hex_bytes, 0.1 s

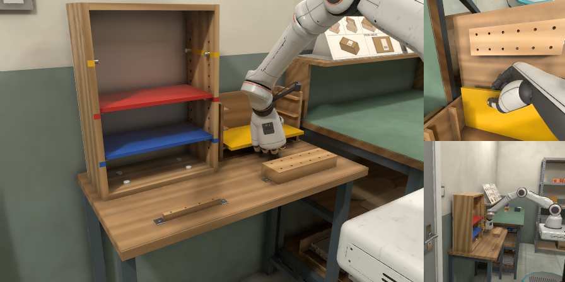R 233 417 1193, 21 38 90, 16 90 -41, 12, tips 22 54 177, 30 90 179, 6 84 178, -18 80 173, -39 94 155. Base. Camera 480, 0 35 94, 100 0 0

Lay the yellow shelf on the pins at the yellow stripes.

800800800800800800FFF81B8BC7947FE7957D88007CA7E580C7B77EA800800800800800800
